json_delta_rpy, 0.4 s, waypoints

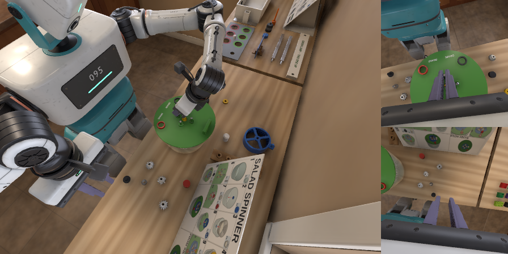R 340 -231 263, 0 0 -100, 5 -100 0, 25. L 339 112 165, -47 2 -88, 4 100 0, 6. Base. Camera 594 -219 745, -26 44 -86, 87 49 -1

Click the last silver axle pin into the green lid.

{"left": {"position": {"x": 0.0, "y": 0.0, "z": -8.7}, "rotation": {"roll": 0.1, "pitch": 0.0, "yaw": 0.0}, "grip": 0.00}, "base": {"forward": -0.2, "left": 0.0, "turn_left": 0.0}}
